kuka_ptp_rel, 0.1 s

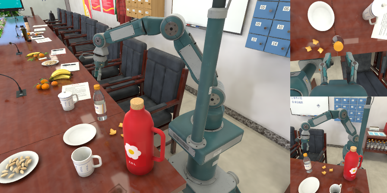R joints -43 28 80 9 59 130, 447 429 281, 8 25 -97, 100 -3 7, 39. Base. Camera -476 666 694, 74 -43 -51, -51 -86 -2

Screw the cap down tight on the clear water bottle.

PTP_REL {A1 1.24, A2 -3.11, A3 4.79, A4 5.03, A5 -5.20, A6 -4.86}
GRIP(51.1)
